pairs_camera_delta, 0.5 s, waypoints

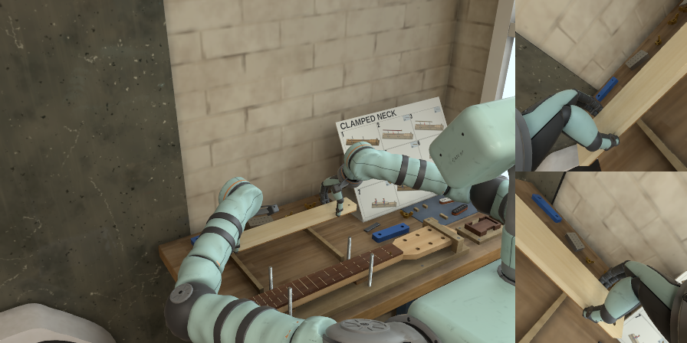R 196 97 1278, 3 89 46, -48 -39 78, 40, tips 13 11 104, 17 64 105, 4 64 105. L -66 171 1154, 3 89 46, 48 39 -78, 40, tips 13 -12 105, 17 -64 105, 4 -65 105. Base. Camera 775, -4 -89 -45

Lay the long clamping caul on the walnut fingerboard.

R: position x=+68 y=+32 z=-138 rotation rx=-0.7 ry=+0.2 rz=-0.2 grip=-15 thumb thumb_x=+3 thumb_y=+31 thumb_z=-9 index index_x=+0 index_y=-20 index_z=-6 middle middle_x=+0 middle_y=-12 middle_z=-3 | L: position x=+68 y=+32 z=-138 rotation rx=-0.5 ry=+0.2 rz=-0.3 grip=-15 thumb thumb_x=+2 thumb_y=-31 thumb_z=-9 index index_x=-1 index_y=+21 index_z=-5 middle middle_x=+0 middle_y=+12 middle_z=-3 | base forward=+0 left=+0 turn_left=+0.0
